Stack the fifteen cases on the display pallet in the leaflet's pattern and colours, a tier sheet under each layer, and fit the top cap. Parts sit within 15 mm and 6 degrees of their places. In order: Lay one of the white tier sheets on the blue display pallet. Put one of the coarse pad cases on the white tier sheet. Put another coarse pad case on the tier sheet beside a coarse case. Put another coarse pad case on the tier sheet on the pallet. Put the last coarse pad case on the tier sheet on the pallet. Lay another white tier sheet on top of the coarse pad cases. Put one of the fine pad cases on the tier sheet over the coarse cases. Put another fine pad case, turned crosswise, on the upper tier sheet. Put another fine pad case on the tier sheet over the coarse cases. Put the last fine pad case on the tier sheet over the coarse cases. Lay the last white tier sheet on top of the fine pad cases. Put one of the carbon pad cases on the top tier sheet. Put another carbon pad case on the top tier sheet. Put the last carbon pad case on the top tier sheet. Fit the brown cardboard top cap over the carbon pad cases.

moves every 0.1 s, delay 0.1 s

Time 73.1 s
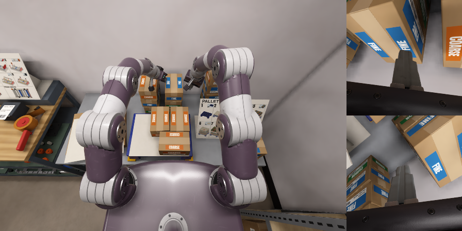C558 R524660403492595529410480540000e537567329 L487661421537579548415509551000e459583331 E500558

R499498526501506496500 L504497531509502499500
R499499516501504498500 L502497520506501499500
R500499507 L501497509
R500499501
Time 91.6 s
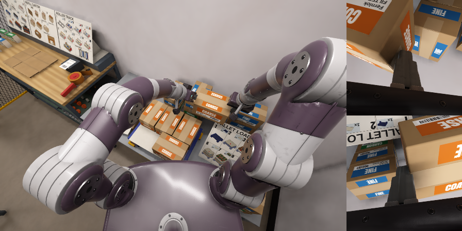C558 R565646346503596528410491542000e552536288 L524646369563568537430530565000e464565295 E500558

R439503492e480501493 L449505489e480489495
R439506492501500503500e479503496 L450507489500501500500e482488500
R439508491 L451510488500500501500e482488505
R438510492501500504500 L451512488
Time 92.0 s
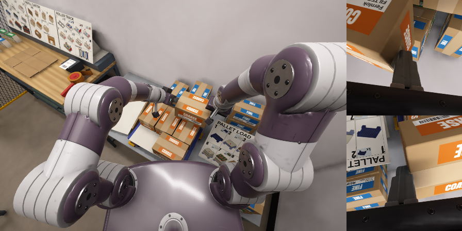C558 R542648342503596528410490543000e543536286 L501647365562568538429528565000e456560294 E500558

R438512492e488505504 L451513488e480495510
R439512492502499504500 L452513487499501501500
R439512492 L452514487
R439511493503499504500 L452513487499501500500
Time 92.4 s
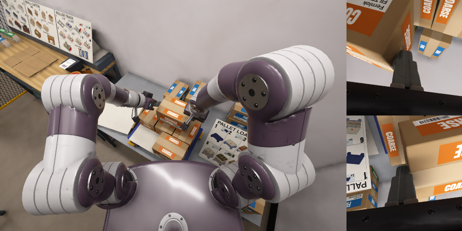C558 R519653338503596528411490544000e533541288 L477652362560569540428526564000e447558296 E500558

R440510493 L453513487499501500500
R440510493502499505500 L453514487
R440510494 L454514487499501500500
R441509494502499504500 L456514488499500500500
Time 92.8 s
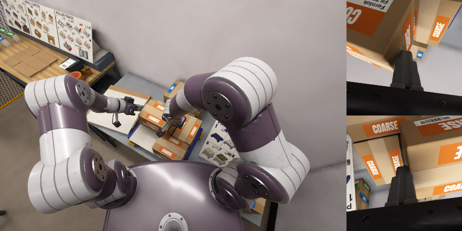C558 R495658334502596529411488544000e520547289 L454657358559570540428524565000e435562298 E500558

R444509494 L459513488499500500500
R451509496502499505500 L465514488499501500500
R458511497 L472515489499501500500
R467517498 L482522491
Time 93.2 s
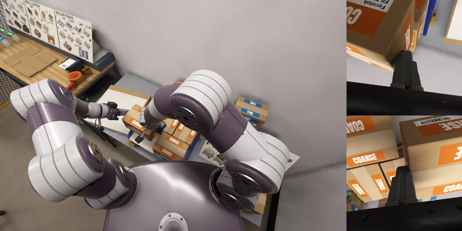C558 R476664331501596529412487545000e508555290 L435663355558570542427522564000e425567298 E500558

R476525500502499504500 L490529493
R484530502 L498535494
R490532503 L504537494
R494532503 L508537494
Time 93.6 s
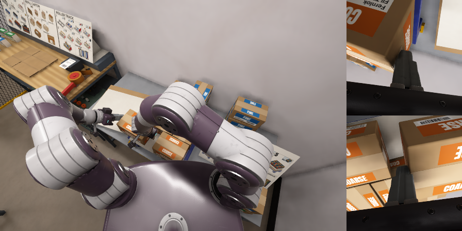C558 R470677329501596529412487545000e501565293 L429676354557570542426522564000e419578302 E500558

R494531503 L508536495
R494525503 L508530495
R494517504 L508521495
R493507503 L508511495
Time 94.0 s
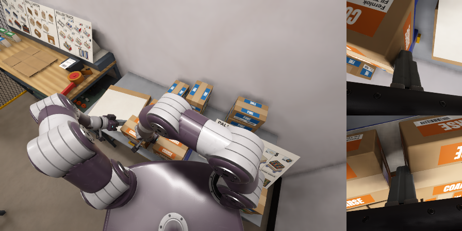C558 R470690330500596529412486545000e498575295 L429689354557570542426522564000e416588305 E500558

R493499503
hold
hold
hold
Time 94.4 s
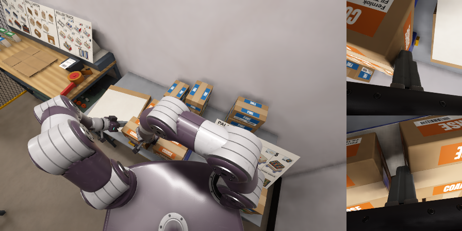C558 R470692330500596530412486545000e497576295 L429691354557571542426522564000e416588306 E500558

R495496507502498503500 L509504496499501498500
R497497509 L510506497499500498500
R497499508502498502500 L510507497
R495500505 L509507496
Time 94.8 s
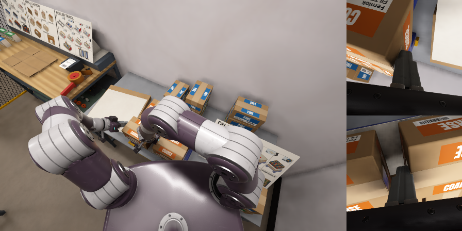C558 R471692331499595530411486544000e498577296 L429692355556571543425522563000e416590306 E500558

R496499502 L505504496
R499497501 L502501497
R502497499 L500500499499501499500
R504496498 L498500501
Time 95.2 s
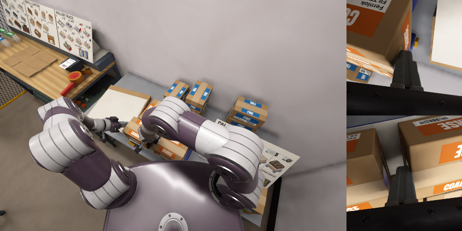C558 R471693331499595531411485543000e499577295 L429694355557570542426523563000e416592307 E500558

R503490498 L498501501
R502483499 L499502500
R501477500e503480498 L500503499
R502475499 L501503499
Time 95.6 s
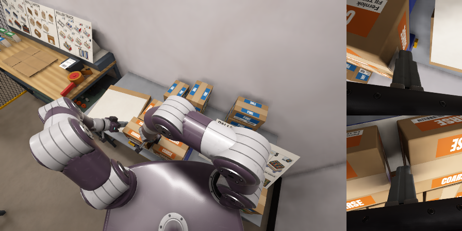C558 R472688330497595531411484542000e502571294 L428695356558570542426523563000e415593308 E500558

R505481497 L506502496
R509489494 L510500494
R512491493 L512498493
R513491493 L512499492
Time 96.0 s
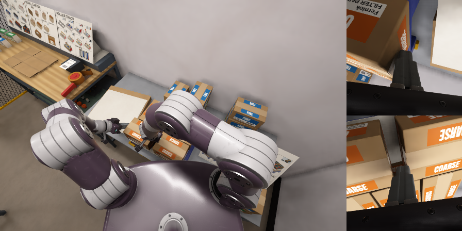C558 R474682329497595531411483542000e505567292 L431698354558570542426523563000e416594307 E500558

R511492493 L511499493
R510493494500500500500 L510499494
L504498497
R503499498 L499495500
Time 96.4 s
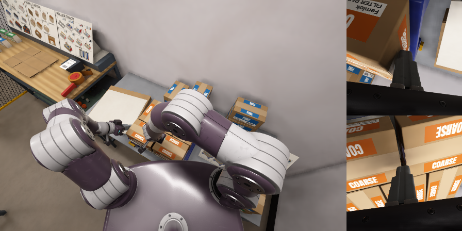C558 R478679327497595531411483542000e508564290 L435698352558570542426523563000e418593307 E500558

L498488501
R502499499 L499480500
R505498498500500499500 L500469500499500500500
R509497498500499498500 L501463501498500500500
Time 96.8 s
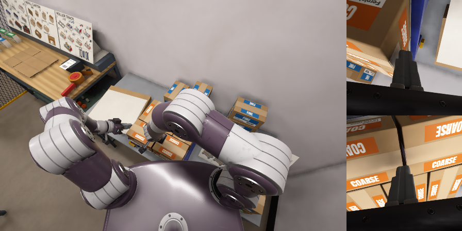C558 R479679327497595531411484542000e509564290 L434691352558570542426523563000e419586305 E500558

R519495499500498494500 L502466502494500499500
R531492500499498490500 L503474502489500498500
R539488501498497488500 L503481502485499498500
R544487502497497486500 L503486502483497499500
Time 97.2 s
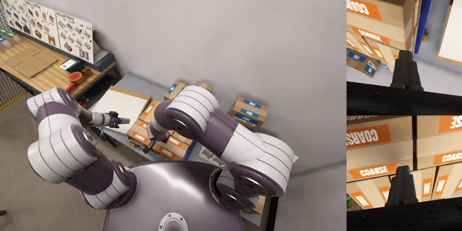C558 R489677327506595530408493540000e511560291 L434678353558574534426531559000e422576306 E500558

R545487503496497486500 L503488501482496501500
R543488504494497488500 L504489499482495503500
R541489505492497489500 L503489497483494505500
R540489506490497490500 L502489496484494506500
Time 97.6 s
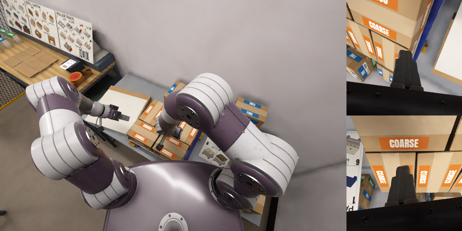C558 R507671329522595524407513534000e517554294 L435674353555582517421544544000e425570309 E500558

R540489507489496492500 L502489496485493507500
R539489508488495495500 L503489495486492509500
R540489508487494498500 L503488495487492510500
R541489509486494500500 L503487493487493511500
